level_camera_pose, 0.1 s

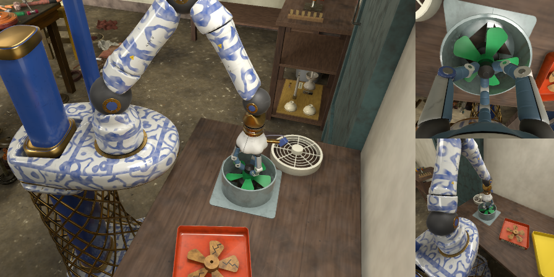R 133 783 749, 1 100 0, -60 0 -80, 24, tips 0 -19 145, 19 12 146, -16 9 146. Base. Camera 879, 0 66 75, 100 0 0
R533696437501600500440500420024t500500500i500500500m500500500 B500500500

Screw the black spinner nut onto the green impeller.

R534696437501600500410500457010t500511495i485491492m515492493
